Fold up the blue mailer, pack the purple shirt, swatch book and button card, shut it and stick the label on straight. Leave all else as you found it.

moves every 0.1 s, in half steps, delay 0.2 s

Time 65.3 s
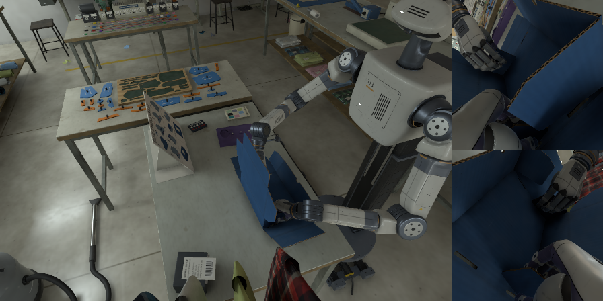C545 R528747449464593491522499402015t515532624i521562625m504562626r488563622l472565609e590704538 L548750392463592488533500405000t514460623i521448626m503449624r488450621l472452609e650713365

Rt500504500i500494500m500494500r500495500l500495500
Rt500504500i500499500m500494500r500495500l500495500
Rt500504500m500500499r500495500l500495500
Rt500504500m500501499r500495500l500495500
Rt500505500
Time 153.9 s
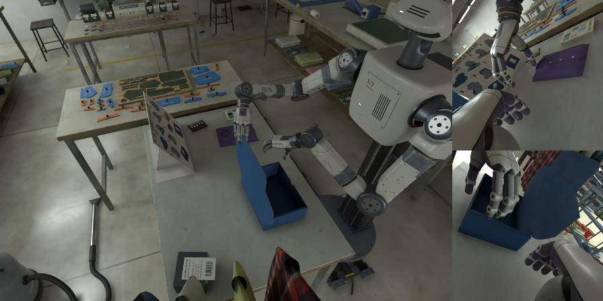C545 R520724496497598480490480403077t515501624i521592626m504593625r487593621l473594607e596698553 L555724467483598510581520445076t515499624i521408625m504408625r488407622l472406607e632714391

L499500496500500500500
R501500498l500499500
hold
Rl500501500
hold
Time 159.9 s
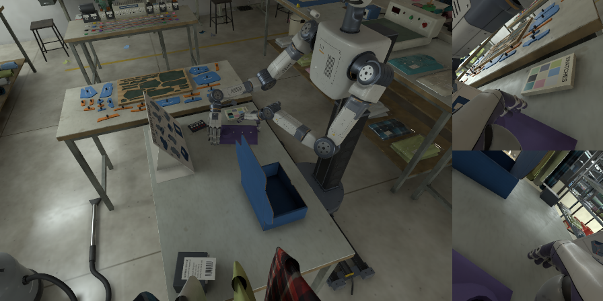C545 R485747520497598479496479402096t509489623i522605624m504606625r487607621l472604603e556703590 L531748542484598514572521434096t519516622i521394624m504394625r487394622l472396602e611714461

R551502553499486496500t511499501 L508498442501544498500t492492502
R554502548501486496500t512501502 L501500442501544498500t492490503
R558502541501488498500t512504502 L492500445501544498500t492490503
R562502538501488498500t512506503 L486498450500544500500t493489503
R565502533499488496500t511509504 L481500452500546500500t493489503
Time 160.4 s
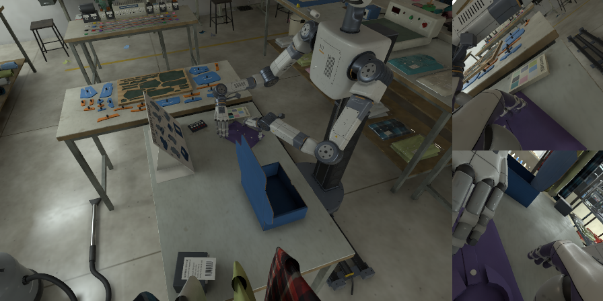C545 R496747534500598480508480402096t512481620i522605624m504606625r487607621l472604603e562705602 L535748529490598518544520413096t516516622i521394624m504394625r487394622l472396602e604702439

R563502526499488496500t510511504 L480498462503542499500t494488503
R544500514t508512505 L484498478503530499500t495488503
R522500505t506514505 Lt496488503
Rt503515505 Lt497488503
Rt503516505 Lt497488503
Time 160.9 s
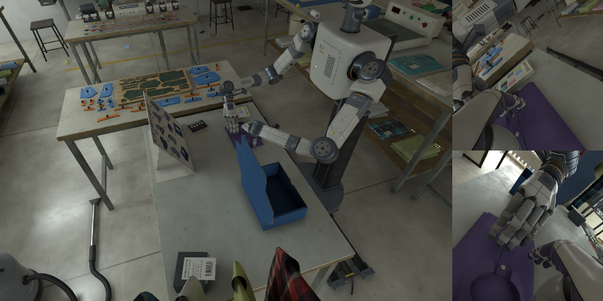C545 R508747541503598480516480403096t519481621i522605624m504606625r487607621l472604603e570707612 L532748519497598520517520403096t513514622i521394624m504394625r487394622l472396602e596693435

Rt503516505 Lt498487503
R504490493t503517505 L499488504
R503472490498500499500t502518505 L499468504
R505452478t502518505 L500448494t497487503
R508438461 L504436474
R513432443t503517505 L507432456t497485504
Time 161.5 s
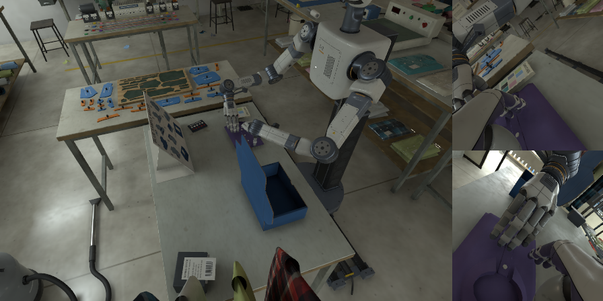C545 R508744541503598480516480403096t516485622i522605624m504606625r487607621l472604603e570707613 L532745519497598520517520403096t515514622i521394624m504394625r487394622l472396602e596693434

R514432433 L508430446e514462448
R514432429t504517504 L511430445t497484504
R517436426 L511434443502502501500t496483504
R517442424 L513442439t495483504
R523454419 L514454433
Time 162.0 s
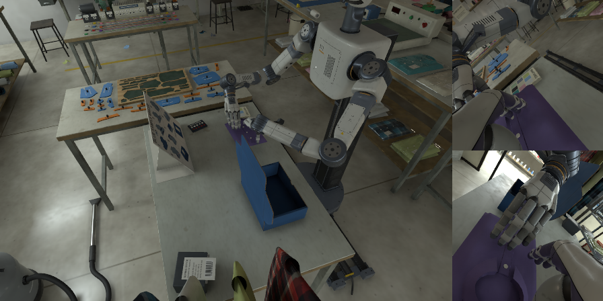C545 R510729529503598480516480403096t514487623i522605624m504606625r487607621l472604603e565706609 L534729506497598520517520403096t517514622i521394624m504394625r487394622l472396602e599685423

R527468414t506517504e489506442 L518468428t494483504
R528482408 L522482423
R531492405 L525490420t494482504
R532496403t506517504 L527496418
R534498404 L527498420t494482504
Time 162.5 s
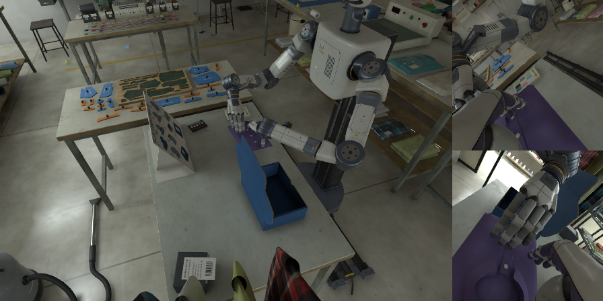C545 R515721510503598480516480403096t514487623i522605624m504606625r487607621l472604603e561706597 L538721488497598520517520403096t516514622i521394624m504394625r487394622l472396602e608679412

R533496401e490496445 L525498420t494482504
R533496401t507517505e478484457 L525498420
R533496401e467474465 L525498418t494482504
R535496402e465470464 L527498418t494481504
R534498404e477478453 L525498420
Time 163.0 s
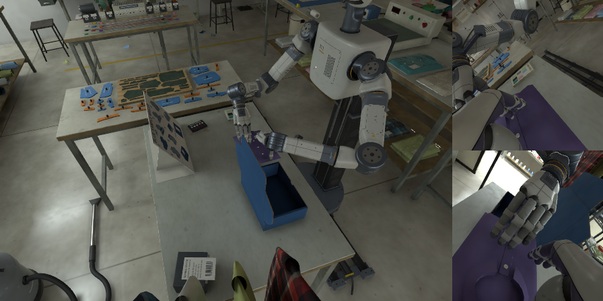C545 R522721489503598481517481403096t514486622i522605624m504606625r487607621l472604603e558705585 L545721467497598520517520403096t515513623i521394624m504394625r487394622l472396602e621674404

R534498404t506519505 L525498420t494481504
R534496404 L525498420
R535494402t506520505 L527500420e529476486
R535496402 L525498420e527474487
R529496421t507520505e501482442 L519498437
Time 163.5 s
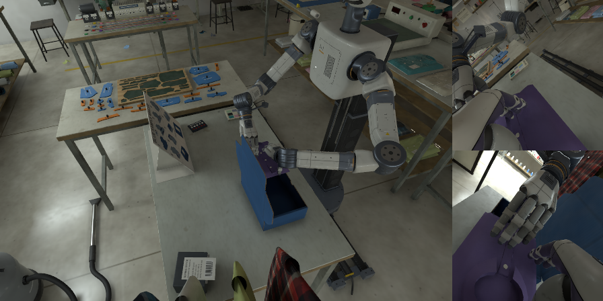C545 R528721468503598481517480403096t515486622i522605624m504606625r487607621l472604603e553700573 L552721445497598520517520403096t515512623i521394624m504394625r487394622l472396602e632669400

R519494451e497488470 L509498469t495481504
hold
R507494492
hold
hold
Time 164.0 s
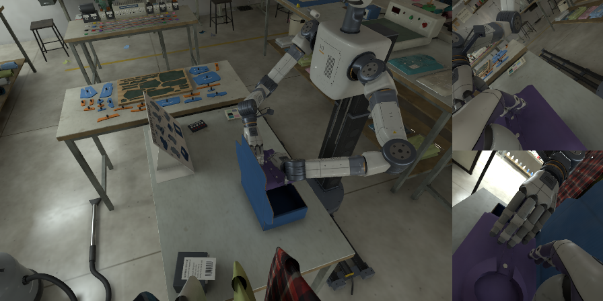C545 R532721457503598481517480403096t515487623i522605624m504606625r487607621l472604603e553696562 L556721434497598520517520404096t515513623i521394624m504394625r487394622l472396602e637665398

Rt506520505 L498498508 B500504500
B500515500
Lt495481503 B500531499
B500544499
Rt507520504 Lt494482503 B500550499
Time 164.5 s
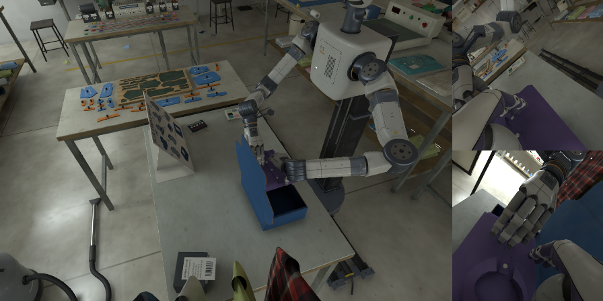C545 R533721454503598480516480403096t515488623i522605624m504606625r487607621l472604603e554697560 L557720431497598519517519403096t515513623i521394624m504394625r487394622l472396602e638665395

Rt507519504 B500544499
Rt506517504 B500530499
B500512500
hold
hold
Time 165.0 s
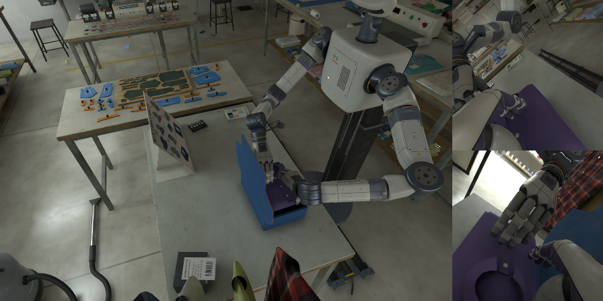C545 R539721432503598481516481403096t515488623i522605624m504606625r487607621l472604603e560697540 L563721409497598520517521404096t515513623i521394624m504394625r487394622l472396602e644665375

hold
hold
hold
hold
hold
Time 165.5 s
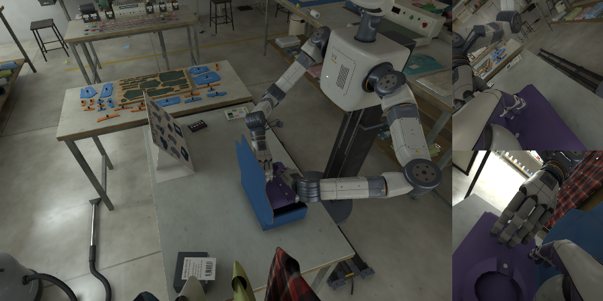C545 R539721434503598480516480403096t515487623i522605624m504606625r487607621l472604603e560697540 L563721411497598520517520403096t515513623i521394624m504394625r487394622l472396602e644665375

Rt505519505 Lt495481504
hold
Lt495482504
hold
Rt507519505
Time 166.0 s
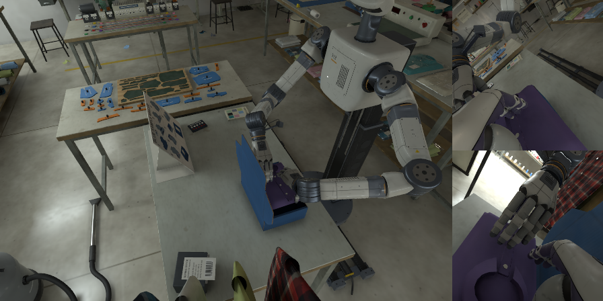C545 R539721434503598480516480403096t514487623i522605624m504606625r487607621l472604603e560697540 L563721411497598520517520403096t515512623i521394624m504394625r487394622l472396602e644665375

hold
Rt507520505
R501500490 L492502506
R486508483t507520504 L477510501
R475514478t507519504e491484483 L467516498t494481504
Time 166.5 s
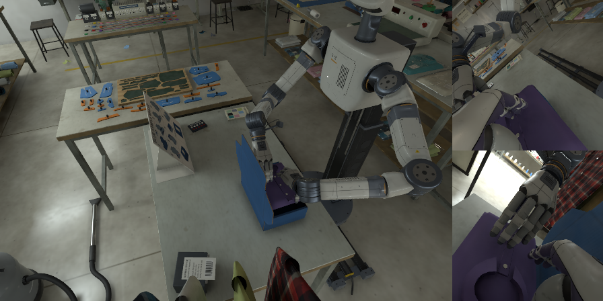C545 R539721434503598480516480403096t515487623i522605624m504606625r487607621l472604603e560697540 L563721411497598520517520403096t516513623i521394624m504394625r487394622l472396602e644665375

R481510482t506517504e490484486 L473512500502502501500
L486504506
R507496492
Rt506518504
hold
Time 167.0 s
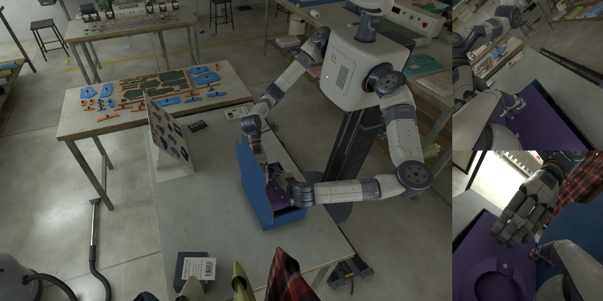C545 R534724432503598481516480403096t515487623i522605624m504606625r487607621l472604603e559694538 L558723409497598520517520403096t515512623i521394624m504394625r487394622l472396602e640667376

Lt494481503
R505500491 L493502508502504501500
R501510490498504501500e495496503 L486508504501510502500
R499522489497504503500t506519504e492494506 L483520501501514504500
R497536491e499500504 L482534503501514504500t495482503
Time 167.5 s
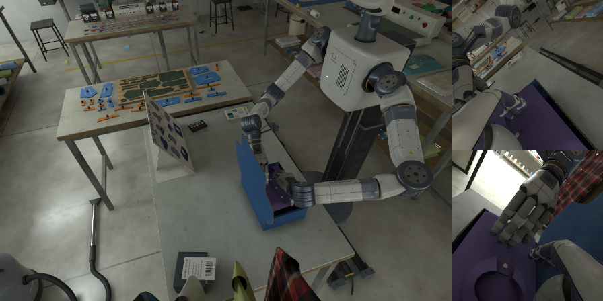C545 R534724432503598480516480403096t515487623i522605624m504606625r487607621l472604603e559694538 L558724409497598520516520403096t514512623i521394624m504394625r487394622l472396602e639668376

R500542492498500501500 L488544507501510504500
R505546491498500501500t505518504 L493548508501508504500
R507542490497498503500 L496550507501508504500
R505544489497498503500 L495550509501510504500t495483503
R504540489497496503500e502498492 L493548508501510504500
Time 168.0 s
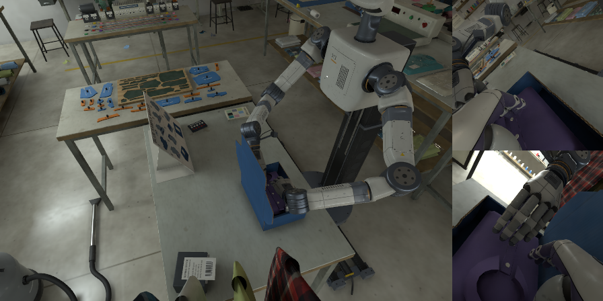C545 R533734432500598480516480403096t516488623i522605624m504606625r487607621l472604603e558695539 L555733408496598519509520402096t515511623i521394624m504394625r487394622l472396602e634672379

R502540488497494503500e494490494 L493546508500510506500
R499536489496494505500e490486493 L493542508500510506500
R501532490497496503500e496492493 L493538508500508506500
R502522492e499496491 L493528508t495483503
R502512494498498501500t504519505e500498494 L496516505t494484503
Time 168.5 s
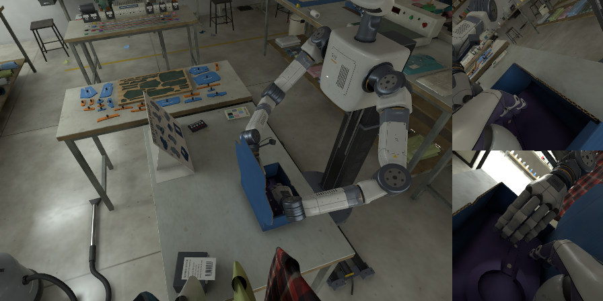C545 R532744431497598479521480404096t516488623i522605624m504606625r487607621l472604603e559694538 L555744407493598519502519402096t515512623i521394624m504394625r487394622l472396602e631677382

R501502496 L497504503t494486503
R500502500498498499500t503518504 L499500502502500501500t494487502
R502502501 L499500502t494489502
Rt501515504
R504502495498498499500t501512503 Lt495491501
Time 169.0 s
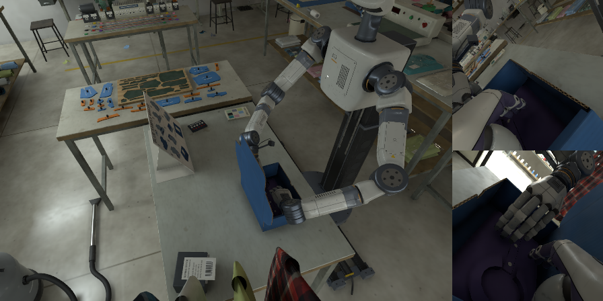C545 R531746432497598479523480405096t517490624i522605624m504606625r487607621l472604603e558693538 L554747407492598518502519402096t515510624i521394624m504394625r487394622l472396602e630678383

Rt500511503 Lt495492501
Rt500510503
Rt500509502 Lt496492501
Rt500507502 Lt496493501
R501502496t500507502 Lt496494500
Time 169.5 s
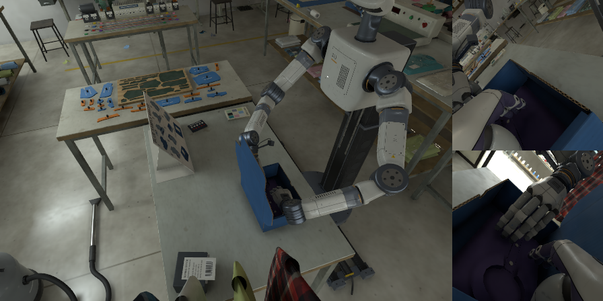C545 R531746432497598479524480405096t516493624i522605624m504606625r487607621l472604603e558693538 L555747407493598518503519402096t514511623i521394624m504394625r487394622l472396602e630678383

Rt501506502 Lt496495500
Rt500505501 Lt497495500
R502500492508500500500t500504501e491486489 L500496506489498501500t496496500
R504498489522498505500e477462472 L501494511477496499500t496494501i500502501m500502500r500501500l500501501
R502492486529498507500e470444462 L500490513469494499500t497495501i500501500m500501500l500501500
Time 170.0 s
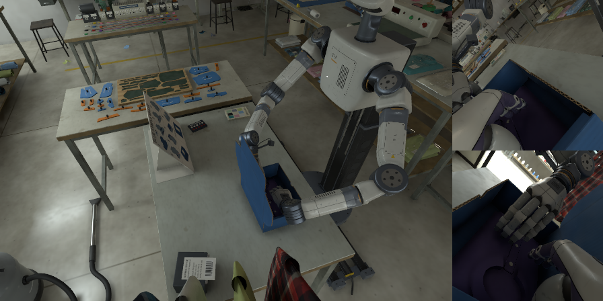C545 R531746432497598479524480405096t515492624i522605624m504606625r487607621l472604603e558693538 L555747407493598518502519402096t514512622i521394624m504394625r487394622l472396602e630678383

R502486486527500506500t501505501i499498501m500497500r500497500l500499501e473442458 L500488515473494500500t497492502i500502501m500503500r500502500l500502501
R504486489520500504500e481452465 L500490515479494500500t497492502
R502488492512500502500t501505501l500498501e489466476 L500490513488496498500t499493503i500503501m500505501r500504500l500504502
R502488494506502500500t500501500i500499500r500497500l500498501e491478489 L500488506494498498500t503500501i500503501m500503500l500502502
R501484496t499498499i500501500m500499500r500499500l500499500e489482496 L498484506499498498500t504500500i500503500m500503500r500501499l500499500
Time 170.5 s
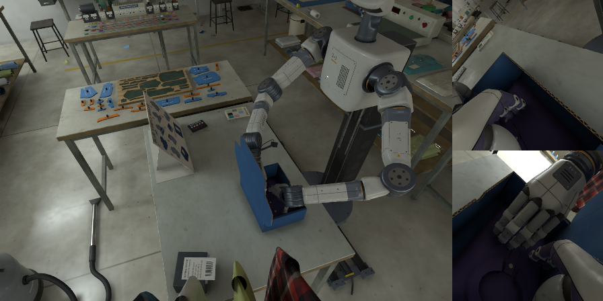C545 R532745430493600498525500403091t516497625i521602625m504603625r487604622l472602603e552682530 L555745409493600497508498400094t511505624i521396625m504397625r487396622l472398603e633675380

R502472499501502498500t499498499i500498500m500495500r500496500e481476507 L501472502501496498500t503496501i500503501m500501500r500503500l500502501
R501456502499504498500t499501499r500495500l500499501e472466517 L502458499503496497500t501501500i500499500m500501500r500501500l500501501
R502446507499506496500t500502500m500495500r500495500l500496502e468458522 L506446495503496497500t501496500i500502500m500502500r500505500l500504502
R503444509500506494500t500504500i501500499m500495500r500495500l500495503e472462523 L503442497503494497500t501481501i500511501m500506500r500505500l500504502
R503442509500506494500i501498498m500495500r500496500l500495502e475468520 L503440497504494495500t500498499i500503499l500504502
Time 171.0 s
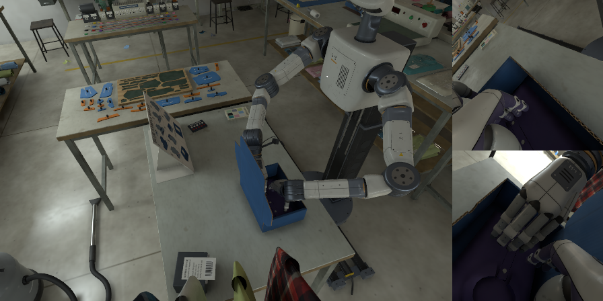C545 R532738430494600500523501403085t515497624i520596627m504599625r487598621l472601604e548676530 L555738409495600497510497401089t515504625i521399626m504400625r488400622l472400605e634672379

R503444509500506494500t500509501i500505499m500499500r500499500l500499501e479474521 L506444495504494495500t500502499i500501499m500504500r500503500
R501456538t500499500i500508498m500499500l500502499e475482549 L508454488504484495500t500504499
R503474578i500501499m500501500l500501500e473494588 L515470479500472492500t501485500i500508501m500505500
R503488612i500496499e473500617 L518482474499462489500t500501500i500502500m500501500
R505490621499498498500t500497500i500497499m500502500r500502500l499500500e481500624 L521486473500458487500
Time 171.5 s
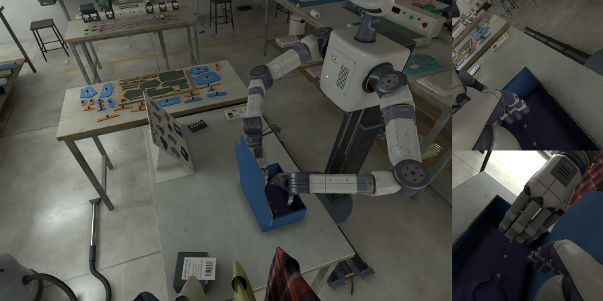C545 R533726435498600500518500402081t515502625i521600626m504595625r487595621l472597606e542669537 L556725407499600499519499402077t515498625i521405625m504406625r488406622l472405607e637667376

R503492620t500498500l500501500e488498620 L519488472499458489500
R504494618501498498500t500498500i500502500m500502500r500502500e497494618 L520488470499458489500
R501496620l500502499 L519488470499458489500
R497498620t500498500i500502500m500502500r500502500l500502499 L519486470499458489500
R488504620501498498500i500501500 L520486470499458489500
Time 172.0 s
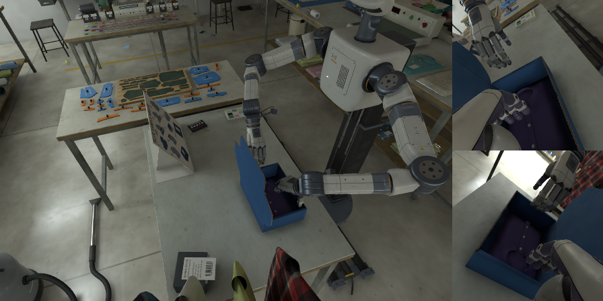C545 R534723464498600499519499402085t515497625i521597625m504597625r487597622l472597606e538668566 L562722401509600500551495414077t515499625i521407625m504407625r488406622l472405607e646661373

R483508616t500498500i500502500m500502500r500502500 L520486470499458489500
R479512617502498499500i500501500l500501500 L520488470499458489500
R477514616t500498500i500502500m500502500r500502500l500502499e533482592 L519488470499460489500
R475514616i500501500 L519488470499458489500
R475514616501498498500t500498500i500502500m500502500r500502500 L519486470499458489500
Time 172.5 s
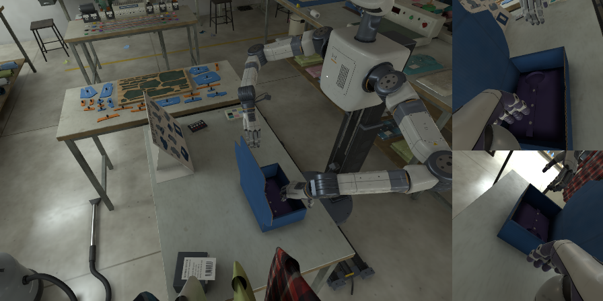C545 R531724493499600499520500402090t515494624i521599625m504599625r487600622l472600605e543667592 L567719394517598504577489437077t515499625i521407625m504407625r488406622l472405607e654654371

R475514616i500501500 L517490478500468492500
R474514618i500501500m500502500r500502500l499502499 L510494486500482494500
R475514616
R475514618t500498500i500501500m500502500r500502500
R475512616500498500500i500501500l500501499e541474552 L498500499500500500500
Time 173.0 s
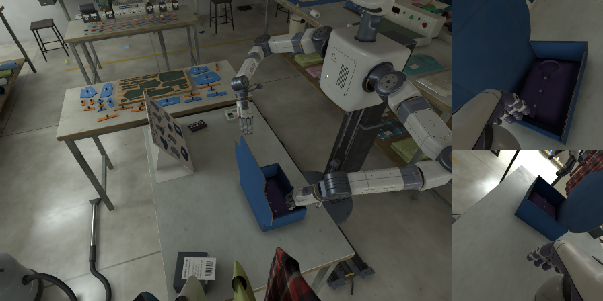C545 R525728521499600499521500402095t515492624i521602625m504602626r487602622l472601604e553663612 L571716389523597509590483459077t515499625i521407625m504407625r488406622l472405607e660649371

R475514618t501498500i500502500m500502500r500502500l500502499
R475512616
R475514616502498499500t500498500m500502500r501502500
R475514618i500502499
R475514618t500498500i500503499m500502500r500502500l500501499
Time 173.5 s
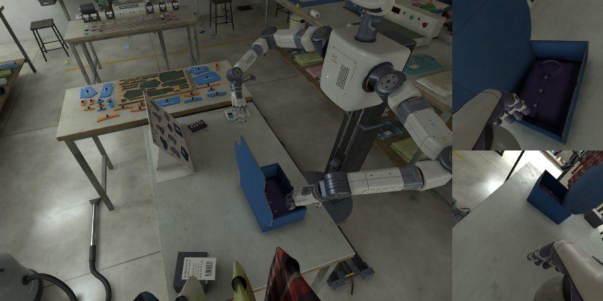C545 R518731549499600499522499403096t515490624i521603625m504604626r487605622l472603603e564657625 L571716389523597509590483459077t515499625i521407625m504407625r488406622l472405607e660649371

R475512618r500501500
R478514614
R483510585500498500500
R491506543
hold
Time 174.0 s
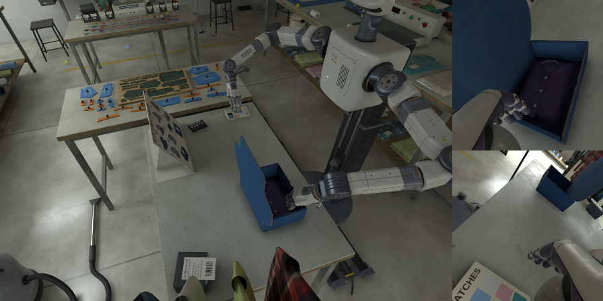C545 R513734577500600500523500403096t515488623i521605624m504606626r488607622l473601604e570655631 L571716389523597509590483459077t515499625i521407625m504407625r488406622l472405607e660649371

hold
hold
hold
hold
Rt500498500i500503499
Rt500492497i500511495m500506497r500503499l499504498
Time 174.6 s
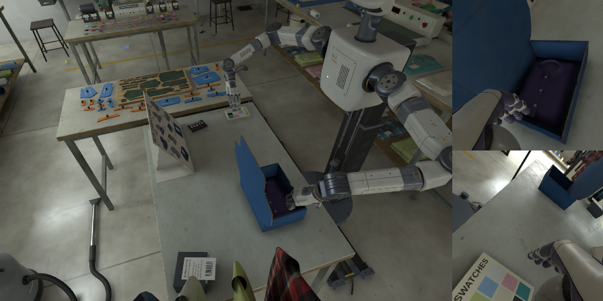C545 R512734580500600500524500403096t515488623i521605624m504606626r488607622l473601604e571655632 L571716389523597509590483459077t515499625i521407625m504407625r488406622l472405607e660649371

Rt498485492i500518489m500513492r500509495l499508495
Rt500480487i500520485m500520486r500516489l498516488
Rt501483486i500514488m501515488r500517487l498517486
Rt503490491i500508492m501512491r500511491l498516484
Rt500496495m500506495r500509493l498510489
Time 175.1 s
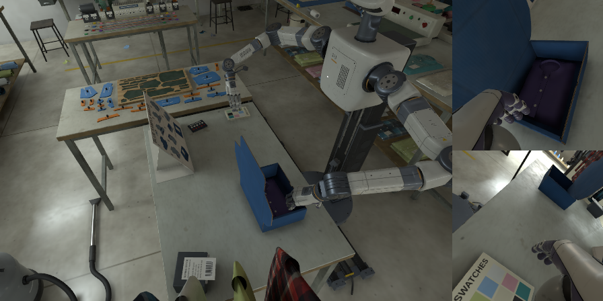C545 R512734580500600500524500403096t514473616i521621615m503619618r488616617l472608600e571655632 L571716389523597509590483459077t515499625i521407625m504407625r488406622l472405607e660649371

Rt498499498r500505496l499506493
Rt499502501i500498501m500499501r500501499l499502498
R500508500t500503502i500498501m500498501
R502520501t500501501i500500501l501498502e495502496
R502530501t500503502i500500501r500497503l501498503e492506493
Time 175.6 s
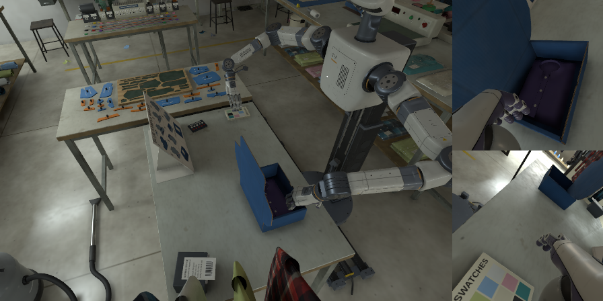C545 R512734580500600500524500403096t515464606i521629608m504630609r487630605l470624585e571655632 L571716389523597509590483459077t515499625i521407625m504407625r488406622l472405607e660649371

R500532500t500511507i500494503m500496502r500495504l501497504
R500532500t500503504i500494505m500496504
R502530501t500501503r500495504l501496504
R502530501t500499501i500498503m500497504
R502530501t500501501i500495504m500495504r500496504l501496504
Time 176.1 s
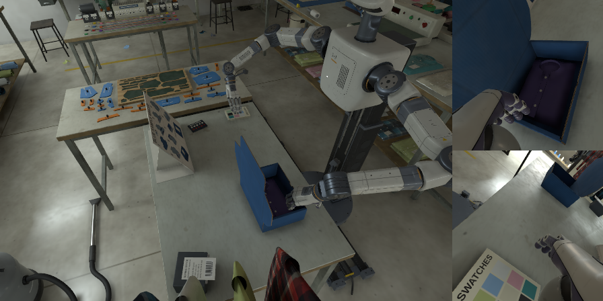C545 R512740580500600500524500403096t515471612i521625610m504626611r488625609l471621589e570657630 L571716389523597509590483459077t515499625i521407625m504407625r488406622l472405607e660649371

R500532500t500503501m500495504r500497503
R500534500t500503502i500494504m500495504r500495503l500496504
R500536500t500503502m500495504
R500538500500502500500t500503501m500497502
R500528500t500503502m500498501
